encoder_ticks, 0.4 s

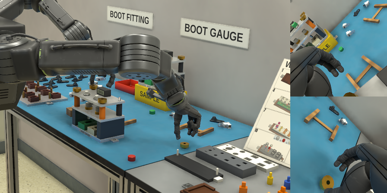R joints 102 50 -124 99 59 -40 61, 588 -240 44, 0 0 -100, 99 11 0, 42, tips 13 13 105, 20 67 106, 5 67 105, -9 34 55, -18 33 50. L joints 120 33 -123 124 63 -65 100, 481 88 138, 0 0 -100, -100 -2 0, 42, tips -6 -7 101, 20 -61 105, 5 -62 105, -9 -35 50, -19 -34 45. Torso joints 653. Base. Camera -310 -1332 549, 54 80 -27, 83 -55 4
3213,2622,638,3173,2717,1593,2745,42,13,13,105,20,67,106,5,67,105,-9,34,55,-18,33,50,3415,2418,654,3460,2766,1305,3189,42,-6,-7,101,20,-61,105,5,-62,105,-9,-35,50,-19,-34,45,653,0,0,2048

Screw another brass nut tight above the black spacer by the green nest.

3219,2630,638,3185,2712,1589,2749,42,13,12,105,20,67,106,5,67,105,-9,34,55,-18,33,49,3440,2428,655,3556,2752,1265,3268,26,17,-22,103,19,-61,105,5,-61,105,-9,-35,51,-18,-34,45,652,1,0,2047
